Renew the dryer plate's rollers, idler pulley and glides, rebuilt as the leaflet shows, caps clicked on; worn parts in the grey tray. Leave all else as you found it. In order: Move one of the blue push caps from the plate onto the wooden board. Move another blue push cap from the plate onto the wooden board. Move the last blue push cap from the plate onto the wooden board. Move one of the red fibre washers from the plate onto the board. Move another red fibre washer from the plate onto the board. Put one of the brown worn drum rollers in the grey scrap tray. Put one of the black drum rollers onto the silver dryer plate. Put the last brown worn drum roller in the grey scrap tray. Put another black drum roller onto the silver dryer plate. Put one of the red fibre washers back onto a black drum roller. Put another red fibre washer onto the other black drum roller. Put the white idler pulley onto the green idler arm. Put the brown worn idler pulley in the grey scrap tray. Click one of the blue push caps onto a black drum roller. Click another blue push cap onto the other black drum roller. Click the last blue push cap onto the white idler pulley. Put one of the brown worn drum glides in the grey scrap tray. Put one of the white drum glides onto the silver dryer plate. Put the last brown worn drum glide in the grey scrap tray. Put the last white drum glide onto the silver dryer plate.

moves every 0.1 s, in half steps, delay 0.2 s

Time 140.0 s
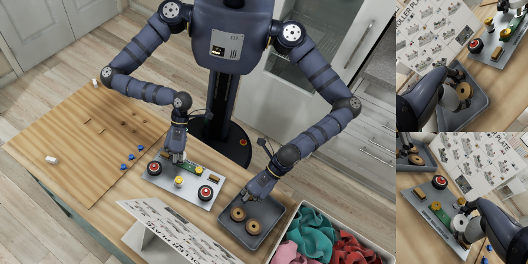C555 R491754397500600500481500402039t515519624i524573625m506573625r490543556l478541551e424715461 L557761362500600500580500560039t515482624i524428625m506427625r490458556l478458551e640707423

R500500500
L500502500
R498504499 L500510500
R496510499 L498520499
R496514501 L498526499e496504499
R498514501 L498528499
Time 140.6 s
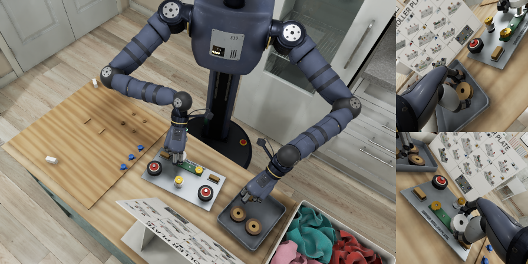C555 R491754397500600500481500402039t515519624i524573625m506573625r490543556l478541551e424715461 L557763362500600500580500560039t515482624i524428625m506427625r490458556l478458551e640708423

R500520500 L500524500
R500526500 L500522500
R500522500 L500516500
R500514500 L500510500
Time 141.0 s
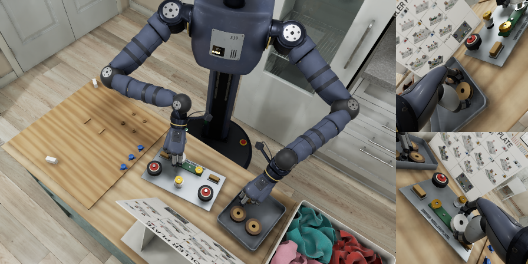C555 R490758397500600500481500402039t515519624i524573625m506573625r490543556l478541551e424716462 L557768362500600500580500560039t515482624i524428625m506427625r490458556l478458551e639709423

R499512502
R499514502
R500510500
hold
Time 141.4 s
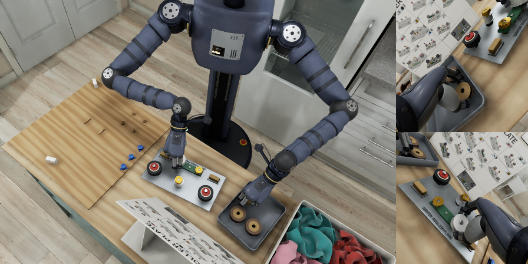C555 R490762397500600500481500402039t515519624i524573625m506573625r490543556l478541551e425718463 L557770362500600500580500560039t515482624i524428625m506427625r490458556l478458551e639710423

hold
Rt501514498i499493499m500494499 Lt501487498i499506499m500507498r500499499
Rt500505500i500498500m500498500 Lt500496500i500502500m500502500r500499500
Rt500499500i500501500m500501500 Lt500501500i500499500m500499500r500501500
Rt500498500i500502500m500502500 Lt500502500i500498500m500498500r500501500
Rt500497500i500503500m500503500 Lt500503500i500496500m500496500
Rt500496500i500504500m500504500 Lt500504500i500496500m500495500
Rt500496500i500504500m500505500r500500503l500500503 Lt500504500i500494500m500494500r500501502l500502504
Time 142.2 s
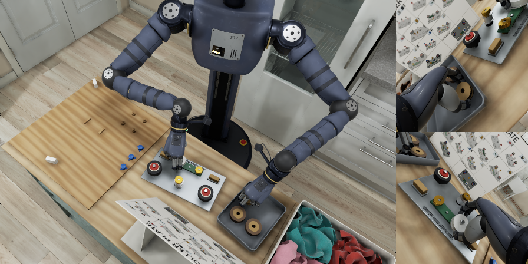C555 R490763397500600500481500402043t515516625i524575625m506575626r490543556l478541551e425718463 L557770362500600500580500560043t515484625i524426625m507425625r490458556l478458551e639710423

Rt500498500i500503500r500499504l500499503 Lt500502500i500495500m500494500r500501506l500501503
Rr500498507l501498506 Lm500495500r500501505l501502506
Rr500499504 Lt500499500
R500496500r500500504l500500503 L500496500r500499504l500500503
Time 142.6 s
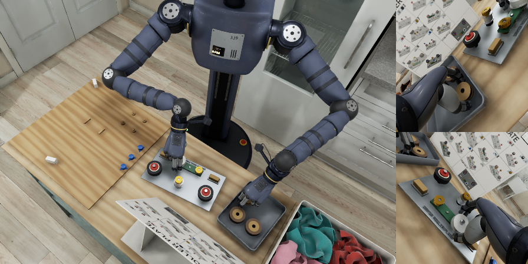C555 R490763397500600500481500402052t515513625i524579625m506580626r490542559l478541554e425718463 L557770362500600500580500560053t515488625i524420625m507419625r490460560l478460554e639710423

R498478499r500500502l500500502 L500478500l500500502
R494456500r500500502l500500502 L502454499m500501500l500500502
R477440500500498500500r500500502e478464498 L512438493500496500500m500502500r500500502l501501502
R457436499502494501500r500500502 L526434486500490500500
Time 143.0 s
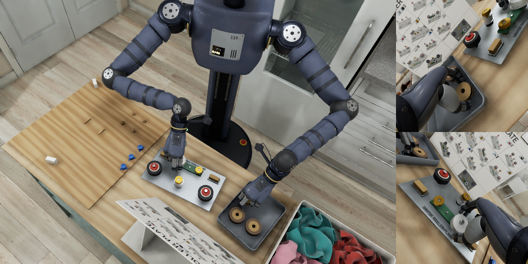C555 R490759397500600500481500402052t515513625i524580625m506580626r490541564l478540558e424717463 L557767362500600500580500560053t515487625i524420625m507417625r490459564l478460558e640708423

R429452494502488501500r500499501 L541440478500482500500m500502500r500501501
R410474495500484500500 L553452471500474500500
R400490494500482500500 L566454464500468500500
R398498494500482500500 L572456461500466500500
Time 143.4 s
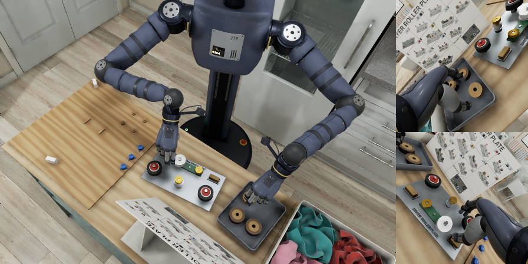C555 R479749396500600500487500401052t515513625i524580625m506580626r490541566l479540559e414708470 L564754358500600500573500568052t515487625i524420625m507419625r490459566l479461559e644703425

R400502494500484500500 L565464466500472500500e520474511
R400506494500484500500 L548476476500480500500
R403516493500484500500 L526488486500488500500
R405530493498486499500
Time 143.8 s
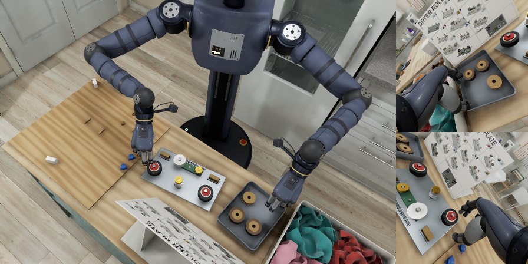C555 R457748395500600500500500400052t515513625i524580625m506580626r490540566l479540559e406702484 L577746351500600500557500582052t515487625i524420625m506420625r490460566l479461559e648698427

R415544494498488499500
R427554495500490500500
R451552497500492500500
R475544500e499502502
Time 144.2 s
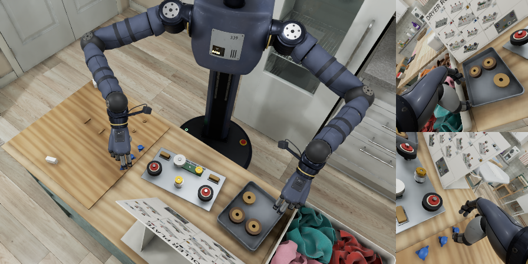C555 R438755394500600500510500401052t515513625i524580625m506580626r490540566l479540559e403701491 L580745350500600500554500584052t515487625i524420625m506420625r490460566l479461559e649698427

R492528500
R498510499
hold
R502500501
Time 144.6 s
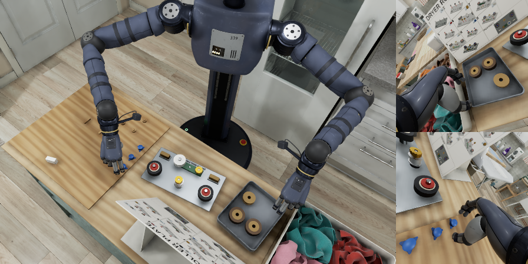C555 R433763393500600500513500401052t515513625i524580625m506580626r490540566l479540559e403701492 L580745350500600500554500584052t515487625i524420625m506420625r490460566l479461559e649698427

hold
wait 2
R508510500t500505500i500495500m500495500
R515520500
R512522501t500505500i500495500m500495500
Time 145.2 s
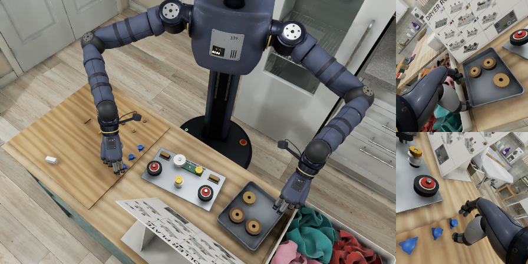C555 R433764393500600500513500401052t515513625i524580625m506580626r490540566l479540559e403701492 L580745350500600500554500584052t515487625i524420625m506420625r490460566l479461559e649698427

R504518501t500505500i500495500m500494500
R499512502t500505500i500495500m500495500
R500508500t500505500i500495500m500494500
Rt500505500i500495500m500494500
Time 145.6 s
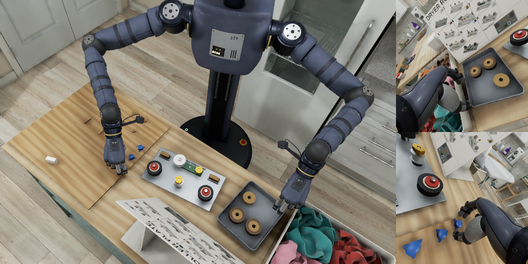C555 R435768393500600500513500401038t515519625i524573625m506573626r490540566l479540559e404703491 L580745350500600500554500584052t515487625i524420625m506420625r490460566l479461559e649698427

Rt500505500i500495500m500494500
Rt500506500i500495500m500494500
Rt500506500i500495500m500494500
Rt500506500i500495500m500494500
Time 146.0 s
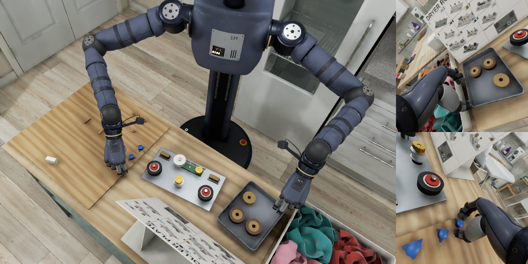C555 R435769393500600500513500401026t515525625i524567625m506565626r490540566l479540559e404703491 L580745350500600500554500584052t515487625i524420625m506420625r490460566l479461559e649698427

Rt500506500i500495500m500494500
Rt499501499i500494500m500499499
Ri500494500
Ri500494500
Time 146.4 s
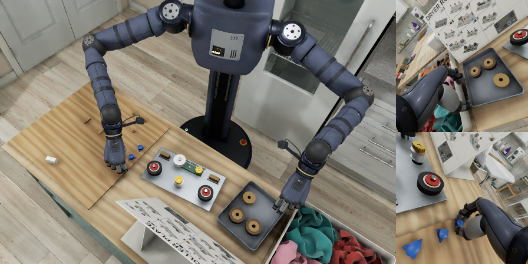C555 R435768393500600500513500401016t516530625i524561626m506561627r490540566l479540559e404703491 L580745350500600500554500584052t515487625i524420625m506420625r490460566l479461559e649698427

Rt501507499i499499499m500496499
R499496502t502514497i499497498m500494498r500500498l500500498
R500492500t502517496i498497498m500493498r500500497
R502478499t501515496i499495498l501500497
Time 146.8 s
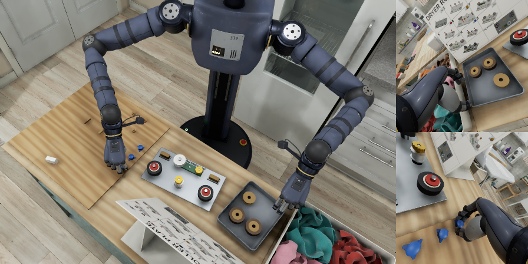C555 R435768393500600500513500401015t515529625i524558626m506560625r490540566l479540559e404703491 L580745350500600500554500584052t515487625i524420625m506420625r490460566l479461559e649698427

R509464498i498494498m500492497r500500497
R520440493r500500497l501501498
R535424486i499493498l500500498
R556428478t501514496r500500497l500500498
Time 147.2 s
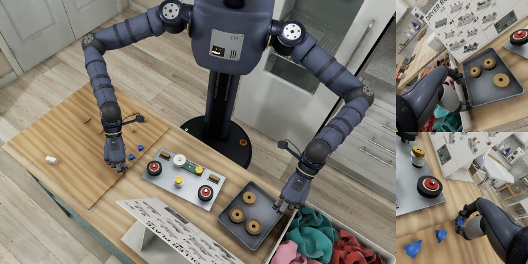C555 R436763393500600500513500401013t516531625i524558625m507561626r490540562l479540556e404701490 L579745350500600500554500584052t515487625i524420625m506420625r490460566l479461559e649698427

R576444473m499491496l500500498
R589466468t501515495r500501497l500501498
R597484464l500501498
R599496462t501516495i498493497l500501498e541514424
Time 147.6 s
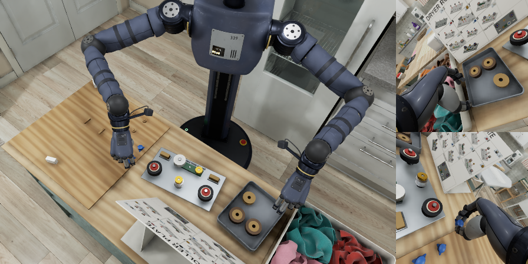C555 R449749388500600500513500401013t516531625i524558626m506560626r490540559l479540554e407702480 L580745350500600500554500584052t515487625i524420625m506420625r490460566l479461559e649698427

R601498463r499501499
R600498465l500501499
R600500465t501516495m500491496
R599500464t501517495r500501499
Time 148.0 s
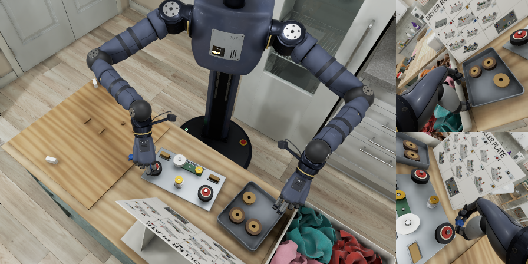C555 R471748380500600500513500401012t516532624i524558625m506560626r490541557l478541551e417705464 L580745350500600500554500584052t515487625i524420625m506420625r490460566l479461559e649698427

R599500464m500490496e568506433
R599500464r500502499e571502436
R600500465t501518494i498492497e576502440
R599500464
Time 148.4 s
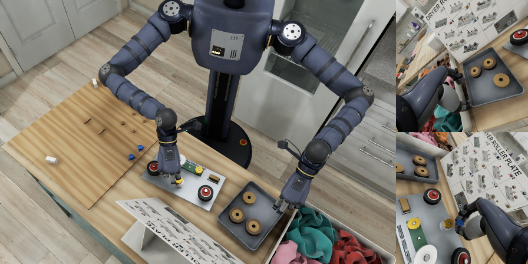C555 R489748373500600500513500401013t516532625i524558625m507560626r490542556l478542551e427707453 L580745350500600500554500584052t515487625i524420625m506420625r490460566l479461559e649698427

R592502466
R566512476
R541520486
R516518494
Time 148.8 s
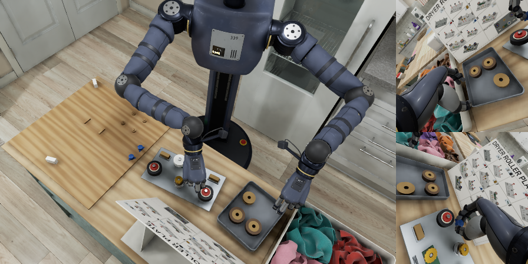C555 R512748365500600501513501401013t516532625i524558625m507560626r490543556l478542551e447708440 L580745350500600500554500584052t515487625i524420625m506420625r490460566l479461559e649698427

R504510499
hold
hold
hold
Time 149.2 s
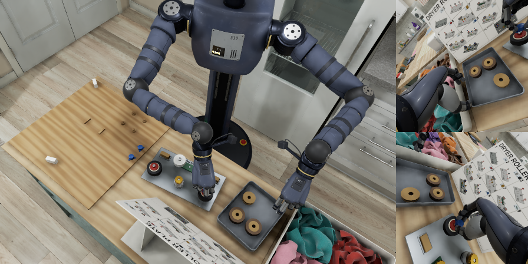C555 R515752363500600500513500401013t516532625i524558625m507560626r490543556l478542551e450709439 L579745350500600500554500584052t515487625i524420625m506420625r490460566l479461559e649698427

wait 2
R500506500
R501512498
R501512498
R501510498
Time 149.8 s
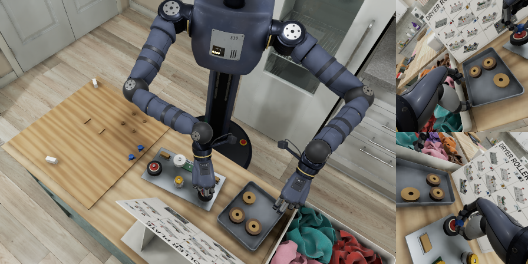C555 R515752363500600500513500401013t516532625i524558625m507560626r490543556l478542551e450710439 L580745350500600500554500584052t515487625i524420625m506420625r490460566l479461559e649698427

R500510500
R499510502
hold
hold
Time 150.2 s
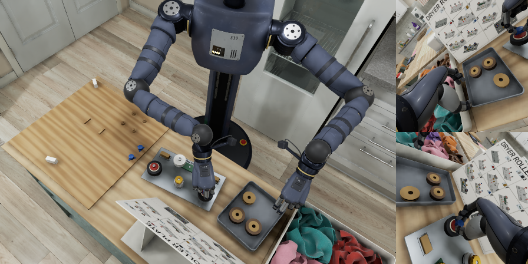C555 R516754363500600500513500401012t515531625i524558625m507560626r490543556l478542551e450710439 L580745350500600500554500584052t515487625i524420625m506420625r490460566l479461559e649698427

hold
R498500499
R498492499
R501484498
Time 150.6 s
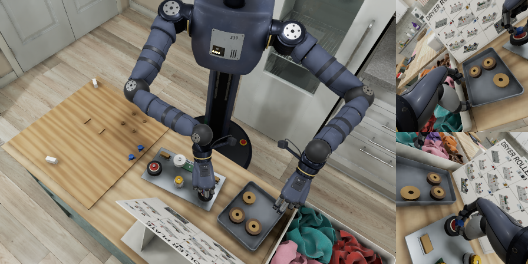C555 R516754363500600500513500401012t515531624i524558625m507560626r490543556l478542551e450710439 L580745350500600500554500584052t515487625i524420625m506420625r490460566l479461559e649698427

R500482500
hold
R500498500
hold
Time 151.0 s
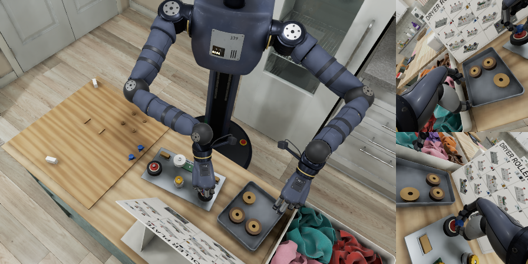C555 R516751363500600500513500401012t515531624i524558625m507560626r490543556l478542551e450709439 L580745350500600500554500584052t515487625i524420625m506420625r490460566l479461559e649698427

hold
Ri499493498m499489495
hold
hold
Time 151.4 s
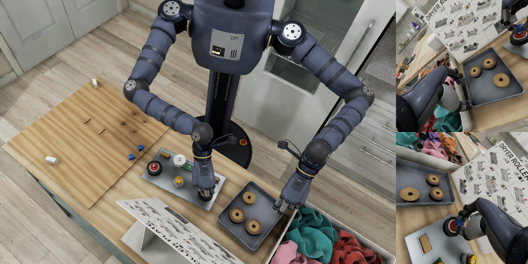C555 R516752363500600500513500401012t515531624i524558625m507560626r490543556l478542551e450709439 L580745350500600500554500584052t515487625i524420625m506420625r490460566l479461559e649698427

hold
hold
R501506502
R501510504
R501512502
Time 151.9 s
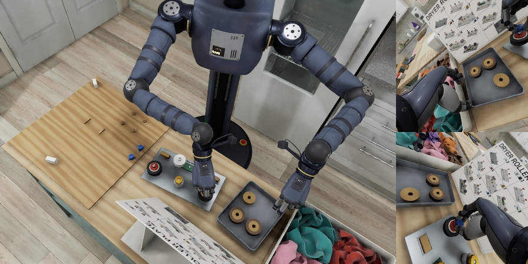C555 R516752363500600500513500401012t515532624i524558625m506560626r490543556l478542551e450710439 L580745350500600500554500584052t515487625i524420625m506420625r490460566l479461559e649698427

R499510502
R499510502
R500510500e498498499
hold
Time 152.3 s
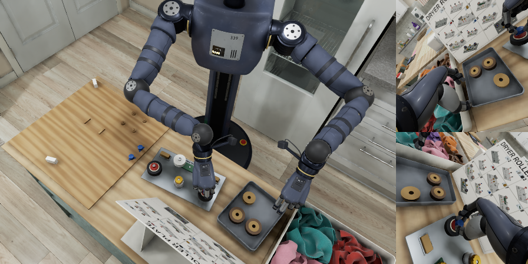C555 R516754363500600500513500401012t515532624i524558625m506560626r490543556l478542551e450711439 L580745350500600500554500584052t515487625i524420625m506420625r490460566l479461559e649698427

hold
hold
R500506500
R500514500
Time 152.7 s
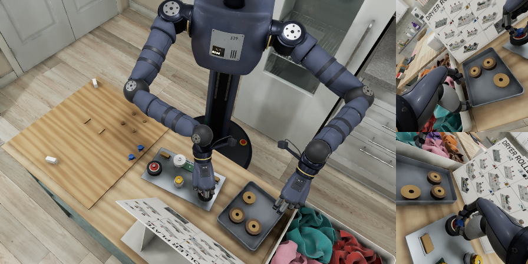C555 R516755363500600500513500401012t515531624i524558625m506560626r490543556l478542551e450710439 L580745350500600500554500584052t515487625i524420625m506420625r490460566l479461559e649698427

R500518500
R499522502
hold
hold
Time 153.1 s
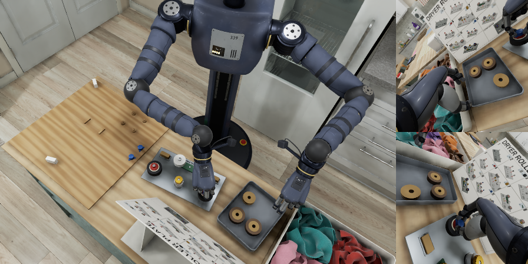C555 R516756363500600499513499401012t515531624i524557625m506560625r490543556l478542551e450711440 L580745350500600500554500584052t515487625i524420625m506420625r490460566l479461559e649698427

R500512500
R500502500
R500496500
R500492500
R500490500
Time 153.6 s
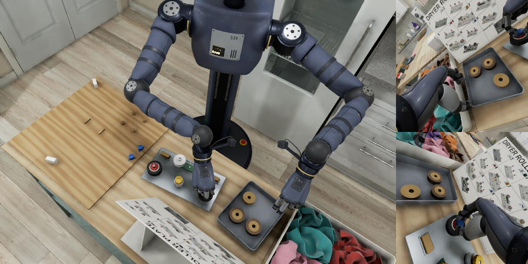C555 R516756363500600500513500401012t515531624i524557625m506560625r490543556l478542551e450711439 L580745350500600500554500584052t515487625i524420625m506420625r490460566l479461559e649698427

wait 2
Rt501509498i499497499m500495498
Rt500501500i500501500m500500501
Rt500499500i500502500m500502500
Rt500498500i500503500m500503500
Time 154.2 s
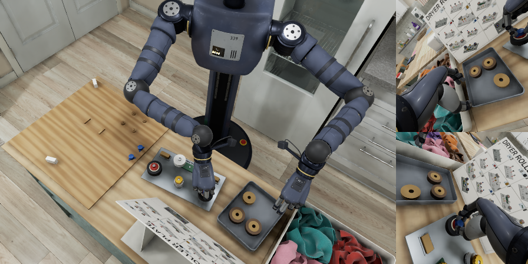C555 R516755363500600500513500401013t516530625i524558625m506560626r490543556l478542551e450711439 L580745349500600500554500584052t515487625i524420625m506420625r490460566l479461559e649698427

Rt500497499i500504500m500504499
Rt500493499i500510500m500508499r500499502l500499501
Rt500492500i500512500m500510500r500498505l500500503
R499502502m500508500r500499504l500499503
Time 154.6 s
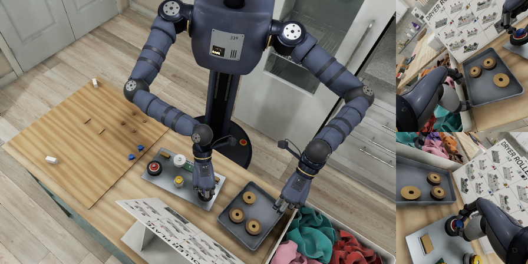C555 R516754363500600500513500401023t515526624i524563625m506565626r490543556l478542551e450710439 L580745350500600500554500584052t515487625i524420625m506420625r490460566l479461559e649698427

Rt500497500r500497504l501498506
Rr500498504
Rl500500503
Rl500500502
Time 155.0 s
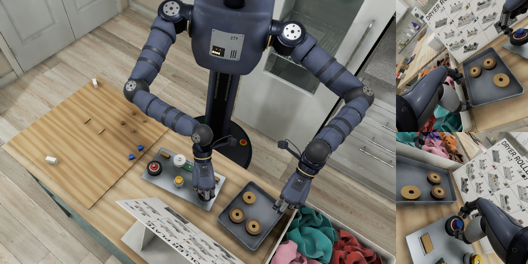C555 R516755363500600500513500401037t515521624i524572625m506573626r490540562l478539557e450710439 L580745350500600500554500584052t515487625i524420625m506420625r490460566l479461559e649698427

R498490501r500500502
R492470506
R471460515500498500500r500500502
R440470532500496500500r500501501
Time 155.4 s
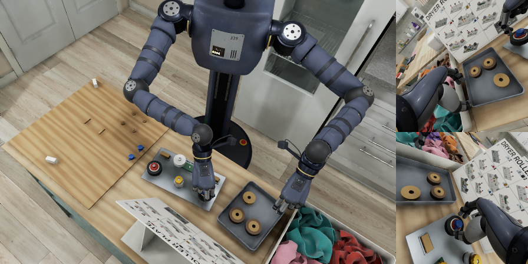C555 R515752364500600500513500401037t515521624i524573625m506573626r490540565l478539559e449709439 L580745350500600500554500584052t515487625i524420625m506420625r490460566l479461559e649698427

R418486544l501500501e420492543
R410496549500496500500e415492554
R410498549
R412500549502496501500
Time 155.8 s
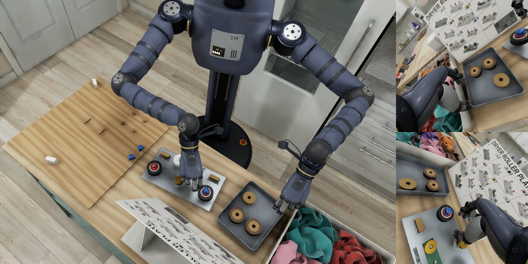C555 R500748372500600499515499401037t515521624i524573625m506573626r490540566l479539560e434707448 L579745350500600500554500584052t515487625i524420625m506420625r490460566l479461559e649698427

R414500550502494499500
R412500549
R410500549500496500500
R410500549502496501500e443476576
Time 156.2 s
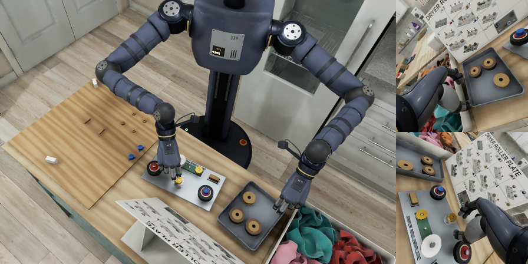C555 R481748383500600500519500402037t515521624i524573625m506573626r490540566l479539560e418706463 L580745350500600500554500584052t515487625i524420625m506420625r490460566l479461559e649698427

R410500549502496501500e448472577
R412502549500496500500e453472583
R412508549500496500500
R415518548502496501500
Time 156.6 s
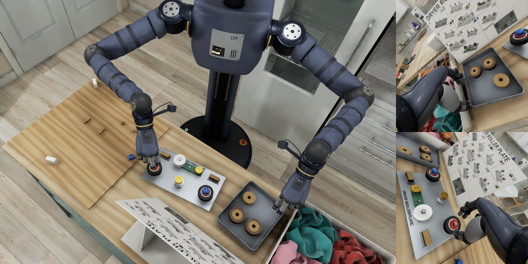C555 R465748392500600500521500402037t515521624i524573625m506573626r490540566l479539560e409703476 L580745350500600500554500584052t515487625i524420625m506420625r490460566l479461559e649698427

R420532543500496500500
R432550538500496500500
R449558528
R469552516
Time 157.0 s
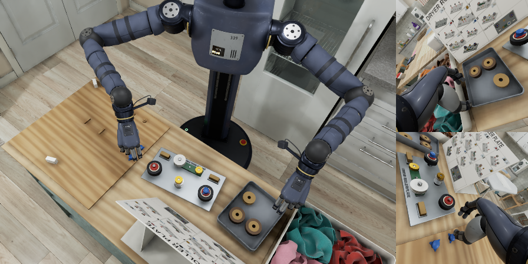C555 R447753402500600500524500403037t515521624i524573625m506573626r490540566l479539560e402698493 L580745350500600500554500584052t515487625i524420625m506420625r490460566l479461559e649698427

R486536507
R496518501
R500506500
hold
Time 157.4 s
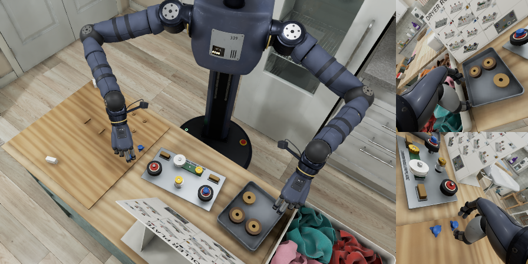C555 R441763405500600500525500403037t515521624i524573625m506573626r490540566l479539560e401699499 L580745350500600500554500584052t515487625i524420625m506420625r490460566l479461559e649698427

hold
hold
R502512501t500505500i500495500m500494500
R504524501
R501526502i500495500m500494500
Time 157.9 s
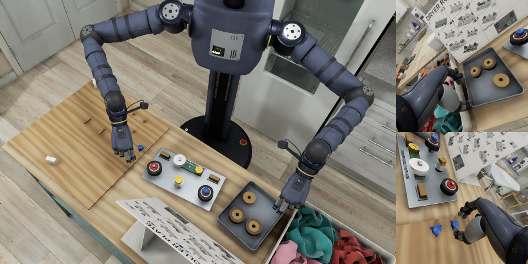C555 R441764405500600500525500403036t515521624i524572625m506572626r490540566l479539560e401699499 L580745350500600500554500584052t515487625i524420625m506420625r490460566l479461559e649698427

R499520502t500504500i500495500m500494500
R499514502i500495500m500494500
R500508500t500503500i500494500m500494500
Rt500504500i500494500m500494500
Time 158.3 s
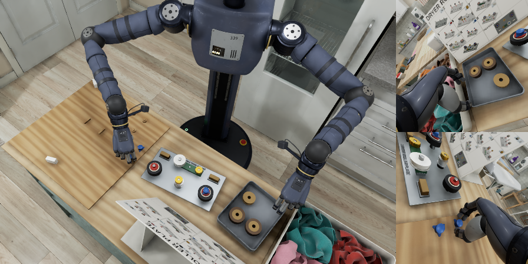C555 R441768405500600500525500403024t515526624i524566626m506565626r490540566l479539560e402701499 L580745350500600500554500584052t515487625i524420625m506420625r490460566l479461559e649698427

Rt500504500i500494500m500494500
Rt499501500i500494500m500497500
Rt499499500i500494500m500500499
R500498500t500505499i499498499m500496498
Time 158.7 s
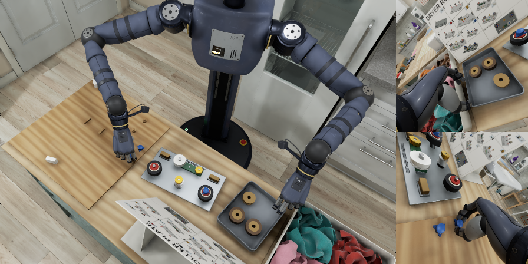C555 R441769405500600500525500403016t515528625i524559626m506559626r490540566l479539560e402701499 L580745350500600500554500584052t515487625i524420625m506420625r490460566l479461559e649698427

R500492500t501513497i499497498m500494497r500500498l500500498
R502478499t502519495i498495497m499492497r500500497
R507460496t502515496i499495498m499493497l500500497
R520438489t501513496r500500497
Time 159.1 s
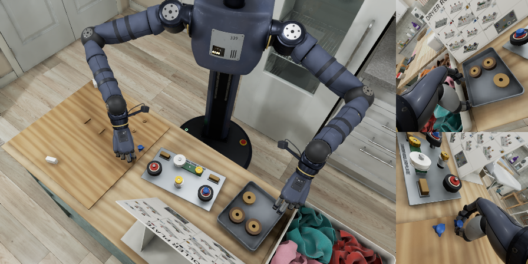C555 R442767405500600500525500403014t515529624i524558625m507558626r490540564l479540558e402700499 L580745350500600500554500584052t515487625i524420625m506420625r490460566l479461559e649698427

R532422480i499494498m500492497r500500497l501500498
R554426467l501501498e507490450
R570442455t500513497i498493498r500500497l501501498e517502430
R580468447t500514496l500500498
